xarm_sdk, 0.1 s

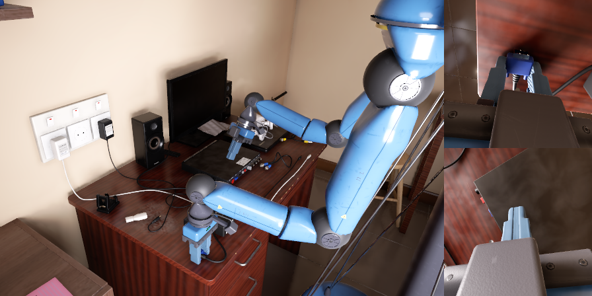R 598 -48 85, 12 44 -89, 96 -28 0, 0. L 424 354 12, 1 0 -100, 4 -100 0, 32. Base. Camera 5 868 708, 50 -72 -48, -81 -58 3
right.set_servo_cartesian([598.5, -48.5, 85.1, -179.9, -27.0, 73.9])
right.set_gripper_position(0)
left.set_servo_cartesian([423.9, 353.6, 12.3, 179.9, -0.7, 2.3])
left.set_gripper_position(288)
base.move(0.0, 0.0, 0.0)

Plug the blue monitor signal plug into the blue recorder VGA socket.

right.set_servo_cartesian([599.3, -49.6, 84.9, -180.0, -30.0, 73.9])
left.set_servo_cartesian([423.8, 353.5, 19.9, 180.4, -1.7, 2.2])
left.set_gripper_position(0)
base.move(0.1, -0.1, 0.0)
